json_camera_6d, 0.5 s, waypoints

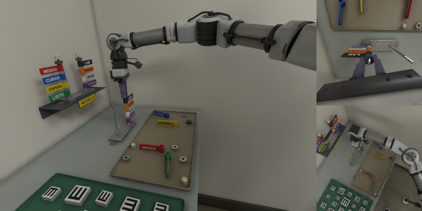R -157 -51 710, 5 93 37, -2 37 -93, 25. Camera 381, -5 -92 -38
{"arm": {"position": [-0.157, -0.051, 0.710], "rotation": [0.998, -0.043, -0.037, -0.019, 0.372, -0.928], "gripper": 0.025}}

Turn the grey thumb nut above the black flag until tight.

{"arm": {"position": [-0.156, -0.052, 0.711], "rotation": [0.998, -0.042, -0.037, -0.018, 0.381, -0.925], "gripper": 0.038}}
